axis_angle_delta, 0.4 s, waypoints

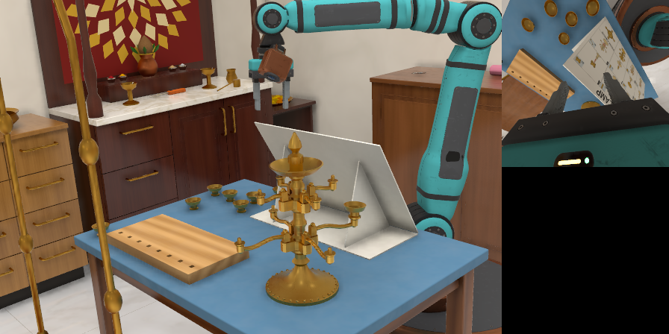R 482 -72 312, 6 5 -100, -100 7 -6, 66. Base. Camera 1002 1486 642, -27 -92 -29, -95 30 -7

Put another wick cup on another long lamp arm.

position: 4.4 -13.6 -9.9; rotation: 0.29 0.01 -0.96 14.5
base: 0.0 0.0 0.0
